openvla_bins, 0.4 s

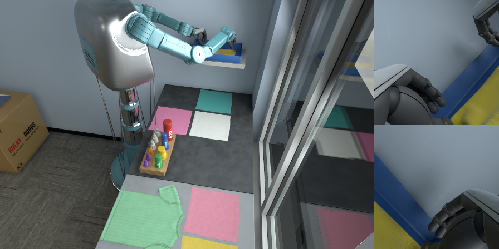R 293 -519 1704, 29 47 83, 25 -88 41, 19, tips 15 30 125, 21 63 125, 4 64 126. L 105 -546 1729, 31 51 81, -48 81 -33, 19, tips 15 -29 125, 21 -63 125, 4 -63 125. Base. Camera 1193, 2 -73 -68

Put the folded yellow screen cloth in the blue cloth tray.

124 138 93 117 128 146 51 128 128 128 128 128 128 128 128 128 117 137 94 119 135 144 49 128 128 128 128 128 128 128 128 128 128 128 128
